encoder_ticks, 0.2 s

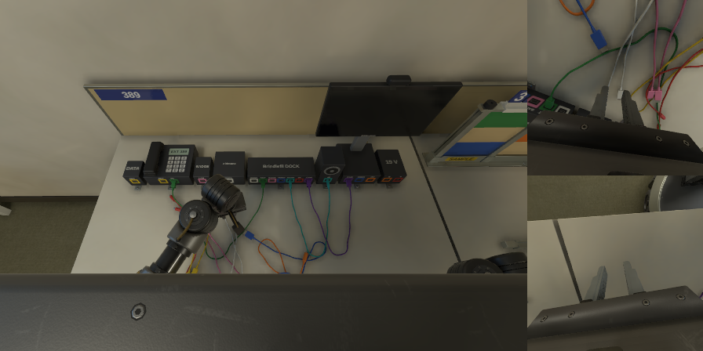R joints -9 -1 49 106 34 -101 -92, 194 -530 73, 0 0 -100, -17 99 0, 30. L joints 3 3 -29 101 -10 -97 55, 403 114 83, 12 4 -99, -29 96 0, 25. Torso joints 901. Base. Head 0 60. Camera 116 0 830, 50 0 -87, 0 -100 0
1943,2041,2604,3255,2434,894,1003,30,2079,2085,1720,3194,1940,947,2676,25,901,0,0,2048,2048,2730

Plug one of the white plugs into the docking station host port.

1942,2041,2604,3255,2434,894,1003,30,2144,2076,1745,3080,1925,1025,2629,25,901,0,0,2048,2048,2729
